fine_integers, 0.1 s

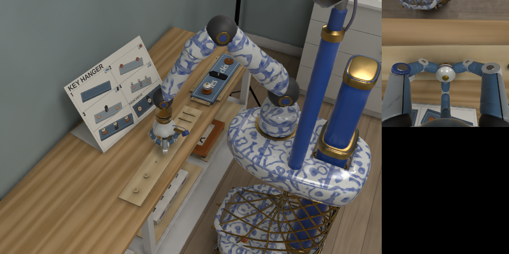R 430 210 26, 1 0 -100, 48 88 1, 31, tips 0 -23 132, 20 12 132, -20 12 132. Base. Camera -153 1157 1265, 31 -63 -71, -89 -45 1
42964,21002,2635,7811,30381,68,3066,0,-2286,13218,2036,1206,13178,-2014,1204,13151,0,0,0

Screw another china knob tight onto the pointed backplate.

42966,21004,2653,7811,30381,70,1581,0,-1688,12903,1200,648,12695,-1317,702,12757,2,1,0
